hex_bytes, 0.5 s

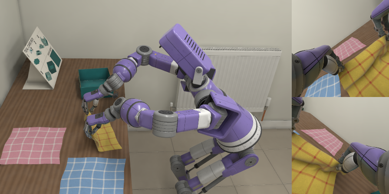R -253 967 1341, -23 97 -6, -95 -23 -23, 0, tips 15 36 125, 21 48 125, 8 50 126, -13 47 122. L -209 956 1155, -25 97 -3, 96 26 10, 0, tips 13 -42 123, 21 -45 124, 2 -50 126, -12 -46 121. Base. Camera 1051, 3 54 84, 100 -6 0

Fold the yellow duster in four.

80E7827E871B8017C6FFF8008008008008008008008008008008008008108A27DD8A47E37CDFFD800800800800800800800800800800800800800800800
